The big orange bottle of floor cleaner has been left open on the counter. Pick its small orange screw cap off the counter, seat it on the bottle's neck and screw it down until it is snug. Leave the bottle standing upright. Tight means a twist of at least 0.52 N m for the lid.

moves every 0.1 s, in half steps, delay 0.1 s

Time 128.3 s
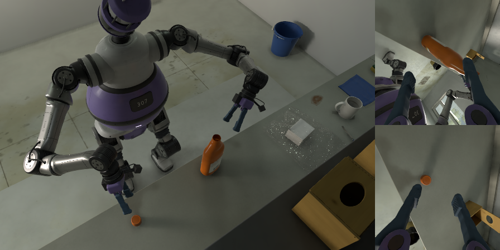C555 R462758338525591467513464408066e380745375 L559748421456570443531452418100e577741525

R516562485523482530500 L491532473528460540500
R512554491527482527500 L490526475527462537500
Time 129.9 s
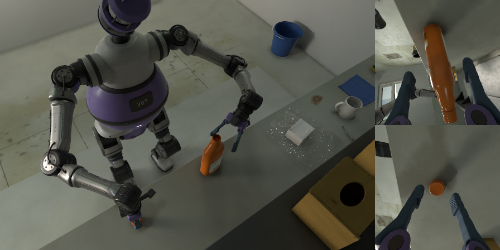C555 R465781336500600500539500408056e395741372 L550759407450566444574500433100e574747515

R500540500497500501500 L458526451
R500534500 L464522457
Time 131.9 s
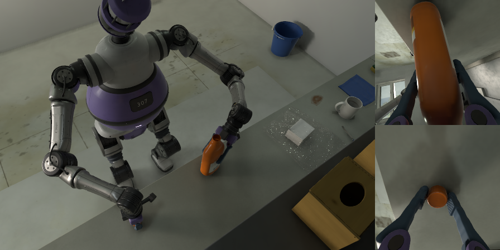C555 R465790336500600500539500408039e395744374 L539765395448564444574501433060e570752503

R506446506500480500500 L498490499
R511440510500468500500 L497486497
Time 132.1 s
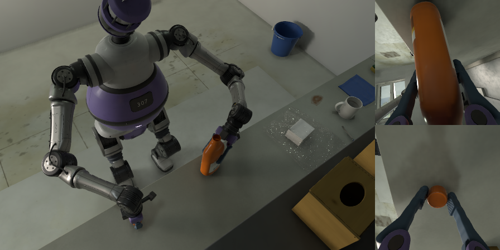C555 R465784336500600499543500410039e395741373 L539765395448565444574501433060e570752503

R520432516500460500500 L495482496
R526426522502456501500e516444485 L493484495
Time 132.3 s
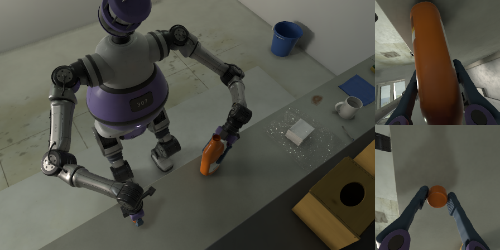C555 R466779337500600499552499414039e396740372 L539765395448565444574501433060e570752503

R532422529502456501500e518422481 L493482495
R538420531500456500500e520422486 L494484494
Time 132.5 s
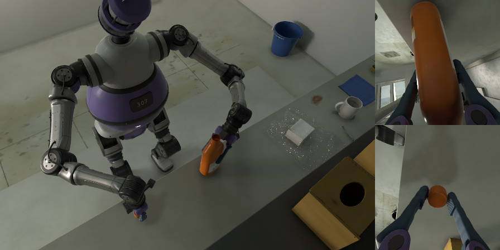C555 R469771339500600500565500424039e398734370 L538764394448565444574501433060e570752502

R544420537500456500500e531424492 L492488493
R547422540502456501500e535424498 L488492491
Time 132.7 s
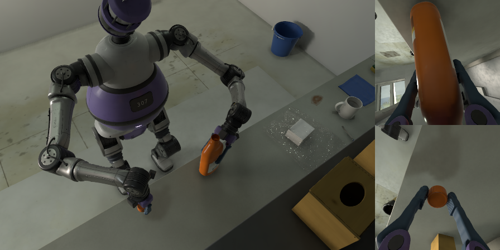C555 R474762343500600499577500437039e400725369 L538762394448565444574501433060e570751501

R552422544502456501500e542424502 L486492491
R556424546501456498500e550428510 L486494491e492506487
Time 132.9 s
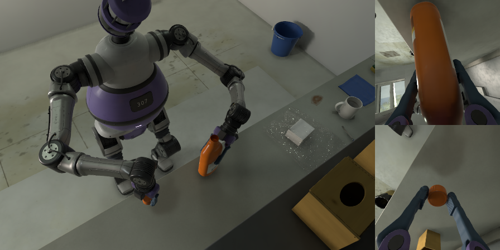C555 R479754347499600500587500450038e404717368 L536762392449565444574501433060e569751500

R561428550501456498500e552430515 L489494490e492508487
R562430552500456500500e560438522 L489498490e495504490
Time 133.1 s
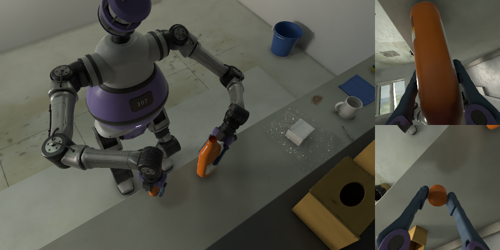C555 R487744353500600500595500470038e412705370 L535762391449565444574501433060e568752497

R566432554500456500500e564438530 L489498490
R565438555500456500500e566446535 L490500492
